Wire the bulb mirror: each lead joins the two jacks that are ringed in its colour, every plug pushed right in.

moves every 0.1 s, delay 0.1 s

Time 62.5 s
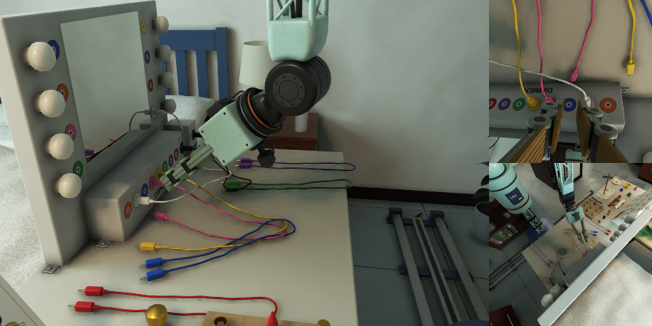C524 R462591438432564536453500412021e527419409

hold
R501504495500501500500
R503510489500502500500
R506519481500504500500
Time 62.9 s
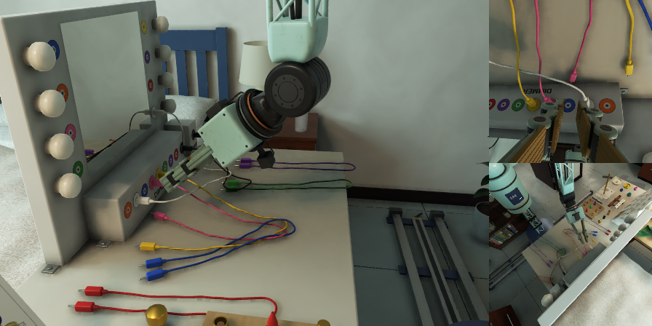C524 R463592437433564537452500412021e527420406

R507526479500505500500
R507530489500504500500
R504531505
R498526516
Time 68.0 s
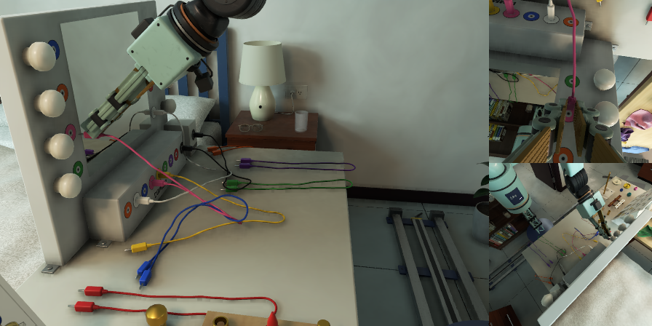C524 R432556425425564514481500402012e539392420

hold
hold
hold
R498500500
R495500501
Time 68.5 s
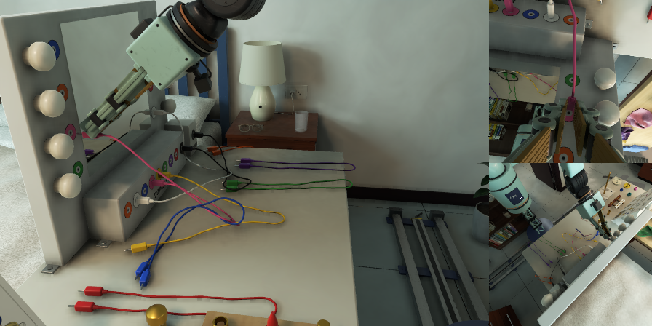C524 R432556425424564514482500402012e539392420

R494500501
R495500501
R496499501
R495499501
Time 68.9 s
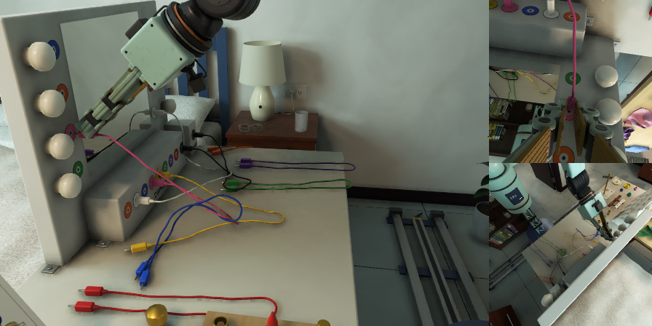C524 R430556426425564514482500402012e538393420

R495500501
R495500501
R495500501
R494499501
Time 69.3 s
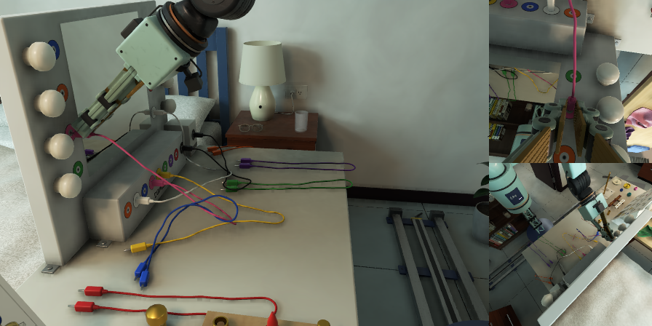C524 R428556426425564514482500402012e538393421

R493500501
R493500501
R492500501
R491500501
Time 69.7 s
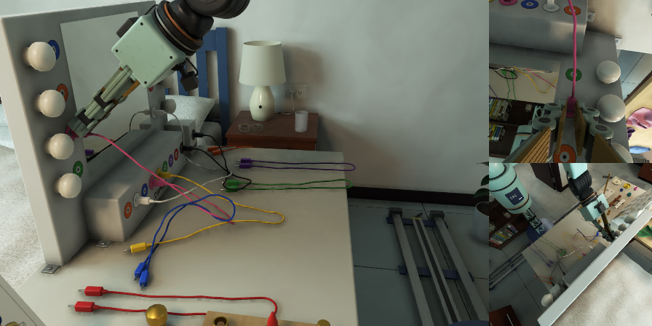C524 R426556426425565514481500402012e538394421

R490500501
R490500501
hold
hold
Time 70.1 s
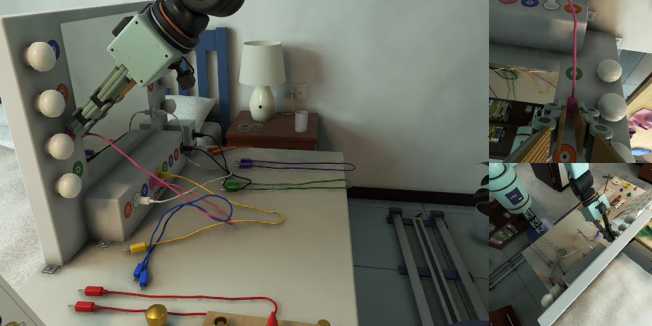C524 R425556427426566514481500402012e538394421

R495500500
R499500500500500502510
R500500500500500502509
hold
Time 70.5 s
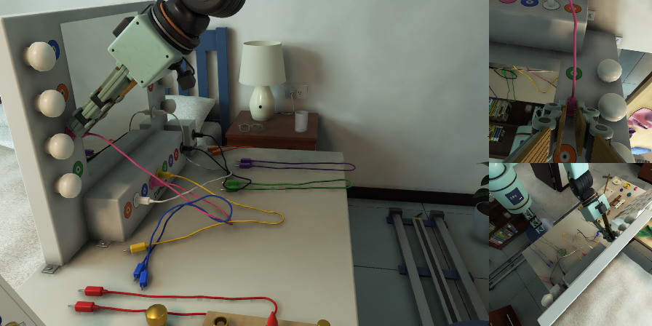C524 R425555427425565514481500402018e538394421

hold
R501499499
R506496498
R512493497
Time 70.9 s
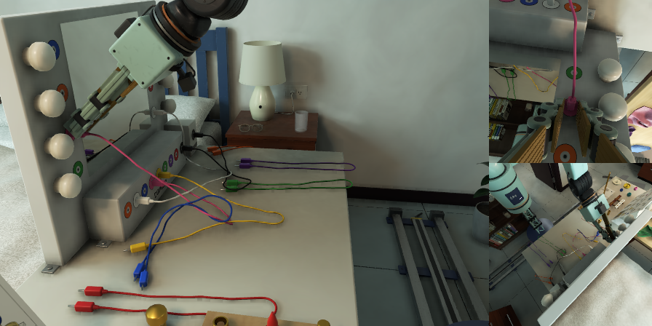C524 R426555427425564514481499402021e538393421

R522488496
R531487494501499500500
R537490493502495498500
R540498492503491496500
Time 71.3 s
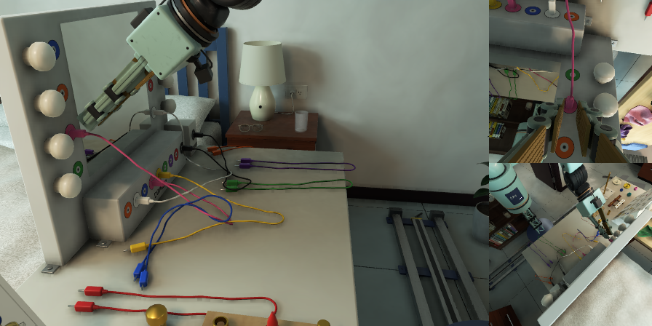C524 R439550423424564512485501401021e544385420

R538505493503487495500
R535509492504483494500
R531510493504482493500
R528509492504482493500
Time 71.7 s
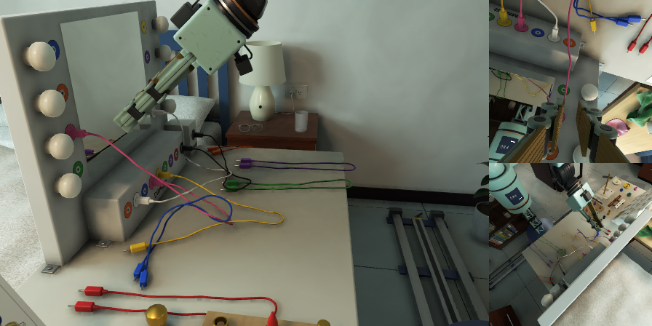C524 R453552420427568502505507400021e547380424

R524510491504482493500
R520511491504482493500
R516511490504482493500
R514512489504482493500
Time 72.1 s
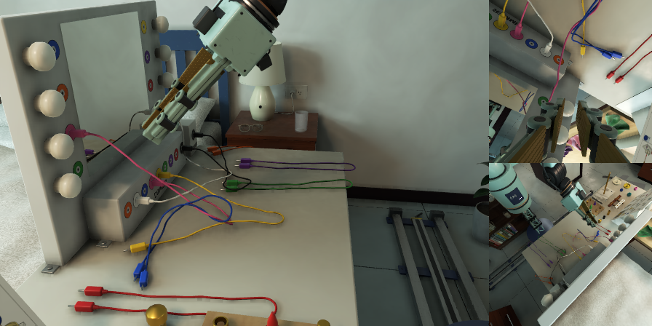C524 R463556416434575489531513406021e547379429

R512512488504482493500
R510513487504482493500
R508514486504482493500
R505514485504482493500
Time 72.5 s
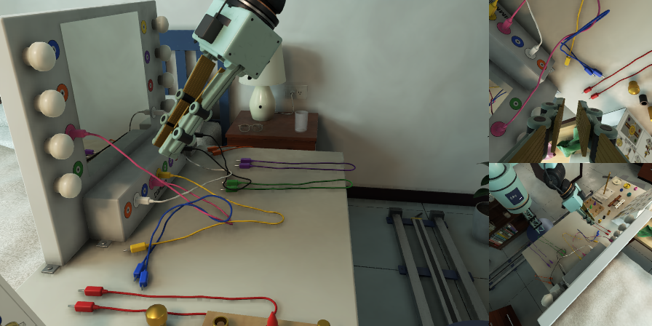C524 R468562410448582478558516420021e546380431

R502514485504483494500
R501513486503485495500
R500512486503487495500
R500512487503488495500
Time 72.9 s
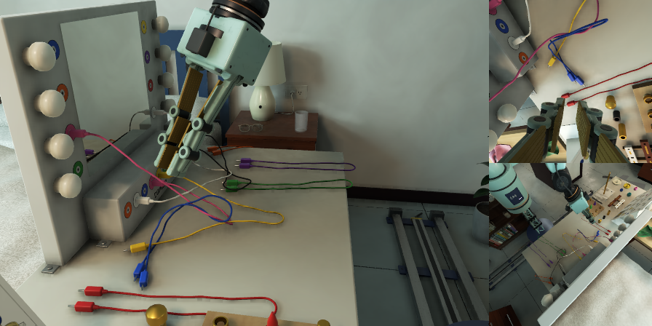C524 R469568404459587473574515435021e544384430

R500511487503488496500
R499511488503489497500
R498510488502489497500
R498511488502489496500
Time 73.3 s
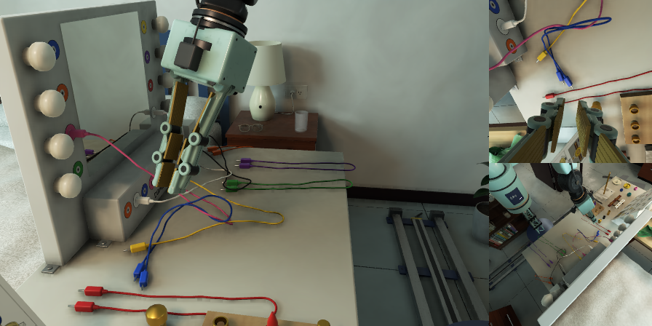C524 R468572398469591471585513449021e541388427

R498511489502489496500
R497511489503489497500
R496511490503490497500
R495513490503490496500
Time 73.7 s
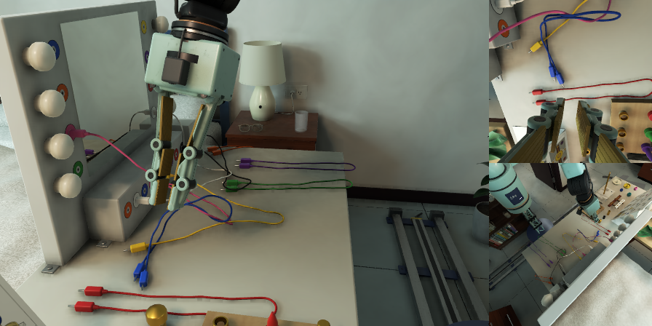C524 R467577394479593470593510465021e537394424

R492515489503488496500
R489517489503486496500
R485520489504486496500
R482522490504486496500
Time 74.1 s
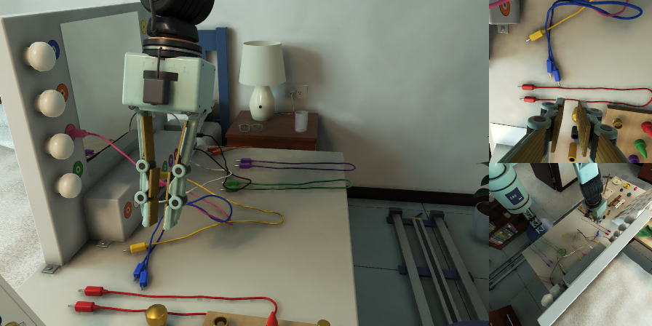C524 R463584389492596472599504484021e531405420

R482519492503488497500
R486515496502492499500
R492508499
hold
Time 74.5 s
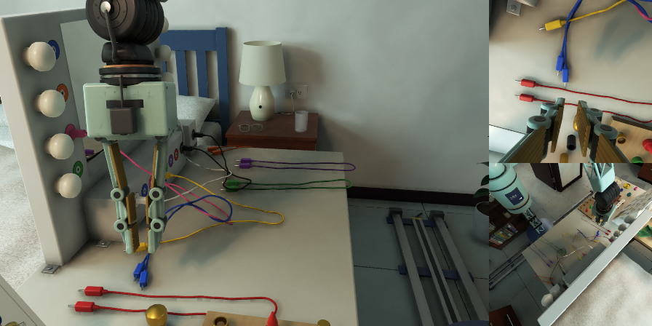C524 R456592386501597476600499500021e526416417

R499499500500500501500
hold
hold
R500502500
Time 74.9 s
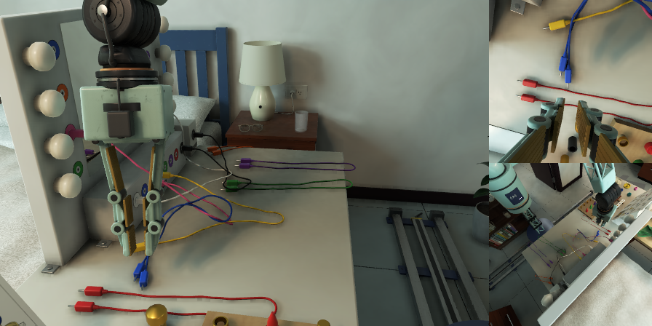C524 R456592386500597476600500500021e526416417

R499506500
R497514501500499500500
R496525502500497500500
R495533503500496500500
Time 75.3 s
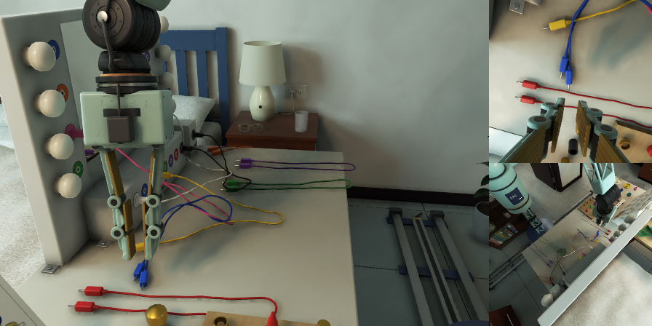C524 R455598387501597476600499502021e524422417

R495533503499497501500
R498527502
R500518503500500501500
R500511503
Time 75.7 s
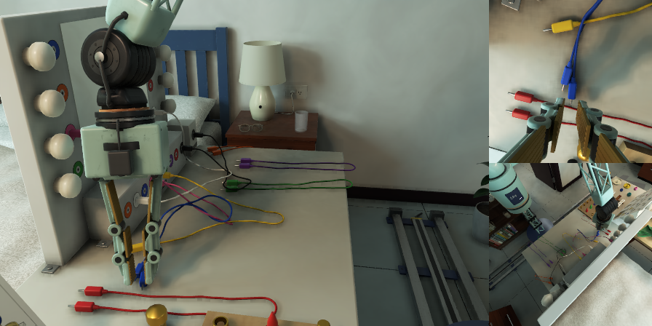C524 R454610388502597476600499505021e520432418

R500505502
R500502501
hold
hold
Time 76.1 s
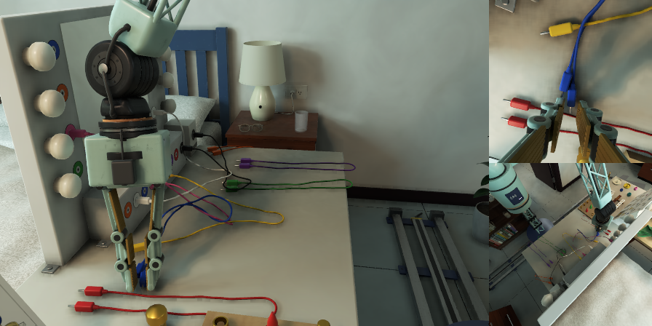C524 R453612388501597476600500505021e520433418

R500500500500500500479
hold
hold
hold
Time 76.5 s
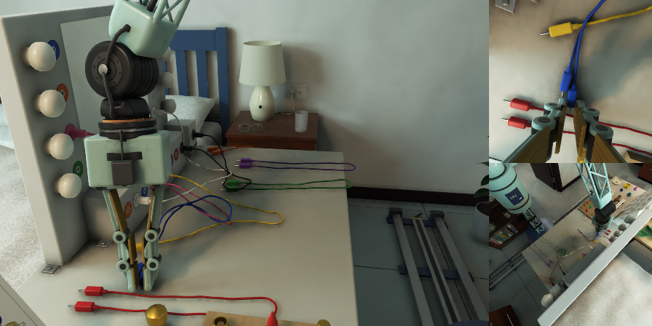C524 R453612388501597476600500505012e520433418

hold
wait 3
R501499500500502500500
R502497500500505500500
R503496500500509500500
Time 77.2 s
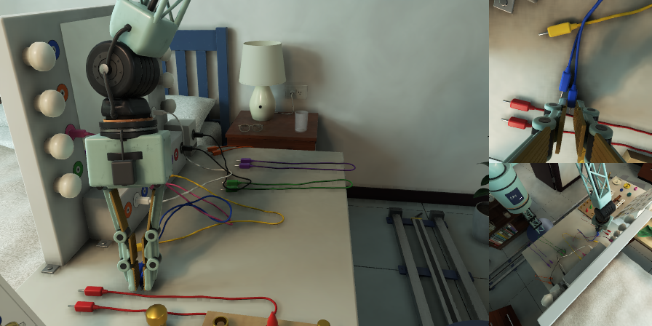C524 R454611388500597476600500499012e520432418

R504495500500512500500
R504495501500513500500
R505496502500513500500
R505498502500513500500
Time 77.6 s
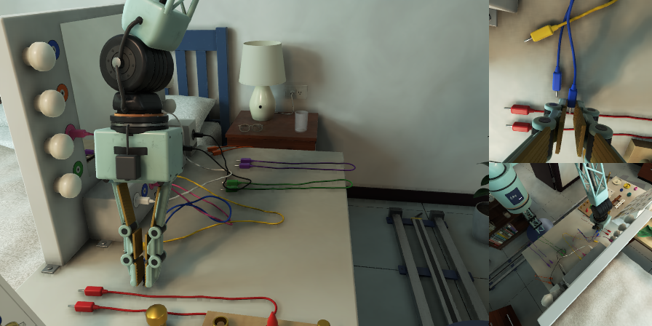C524 R456609389495597476598500482012e522428418

R505499501501514499500
R505499501501516499500
R505500502501517500500
R505500503500517500500
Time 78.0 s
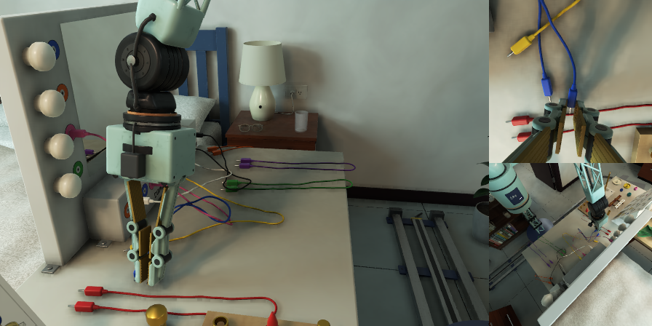C524 R458609390489597479590500456012e523424416

R505501502500517500500
R503502502500514500500
R503503501501510500500
R502502501501507499500
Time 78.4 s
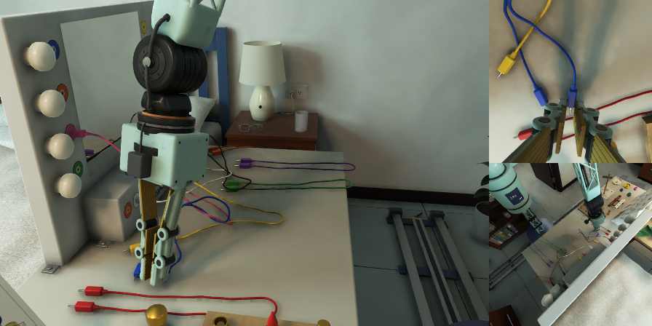C524 R459610390485597481579500439012e524422415

R502502500500506500500
R501502500500506500500
R501502500500506500500
R501502500500506500500
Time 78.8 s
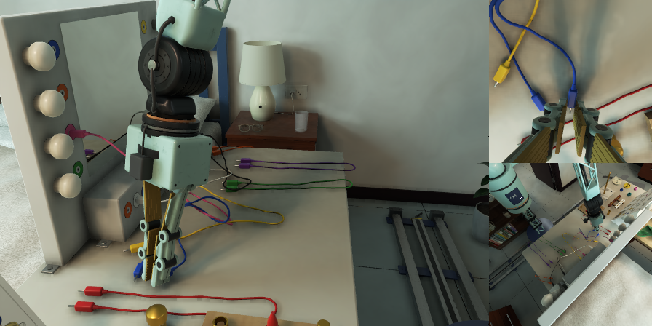C524 R460611390484597482574500433012e524422414

R500502500500506500500
R500502500500505500500
R500502500500504500510
R500501500500502500509
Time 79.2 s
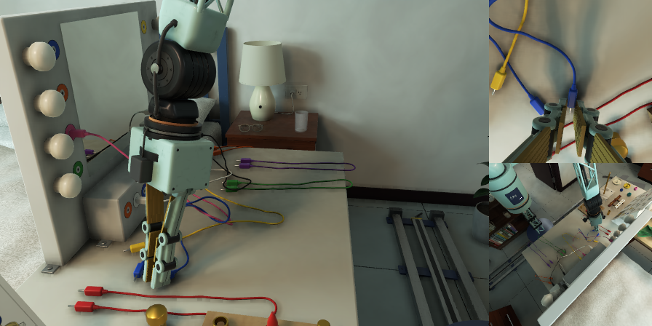C524 R460612390483597483568500427013e524423413

hold
hold
R500500500500500501497
R501500500499500501500
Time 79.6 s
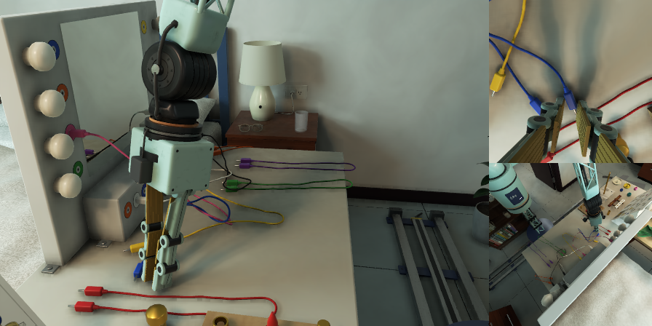C524 R460612390482597483568500427019e524423413

R502500501498500502500
R503500503497500503500
R503500503497500503500
R502499502497500503500
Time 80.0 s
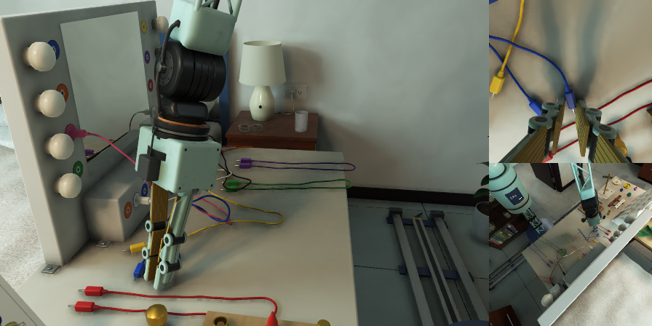C524 R461612391478596480568500427019e524422415

R503500502497500502503
R503499502497500503500
R502500503496500504500
R502500503496500504497
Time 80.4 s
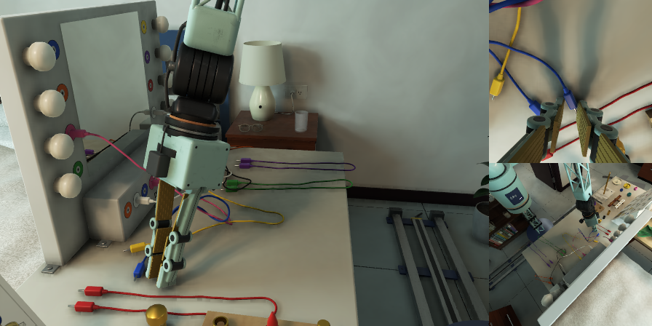C524 R462611392473593475568500427022e524421418

R502500502496500503500
R502500502496500503500
R502500502497500504500
R503500502496500504500
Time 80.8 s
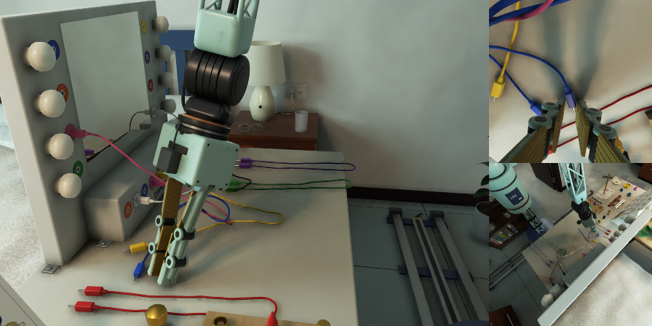C524 R463611393468590471568500427019e523422421

R504500503493500507500
R505501505489500511500
R504502505487500514500
R504502504487500514500
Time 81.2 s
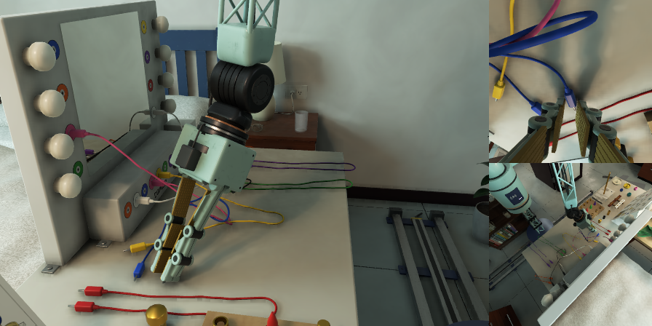C524 R465611395455580460568501426019e521427430

R503502503488499511500
R503502502491499507500
R502502500495499504500
hold
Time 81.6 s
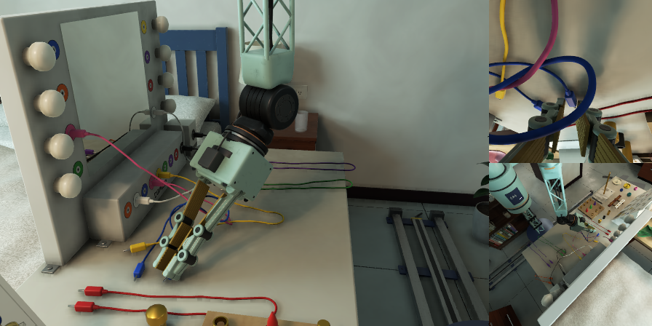C524 R465612396446569451568501427019e518436437

hold
R500501499499500499500
hold
hold
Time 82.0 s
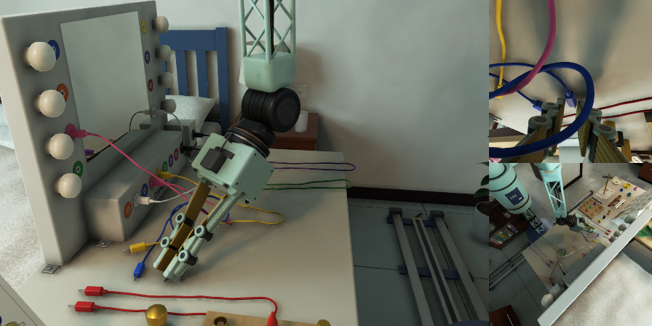C524 R465612396446568450568500427019e517436438

hold
hold
R500500500
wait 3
R500500500501499500508
R501500501501498499500
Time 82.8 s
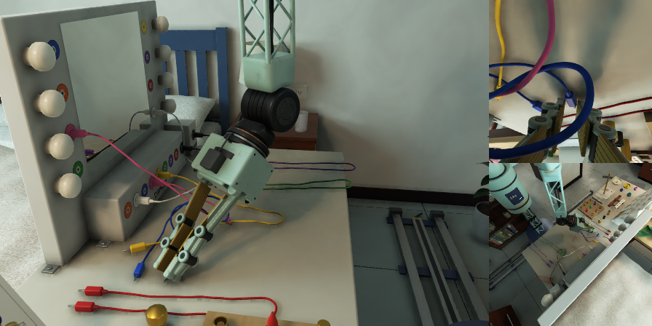C524 R466612396446568450568500427019e518436438

R502499503502495497500
R503499505504492496500
R503499506505490496500
R503500506505490496500
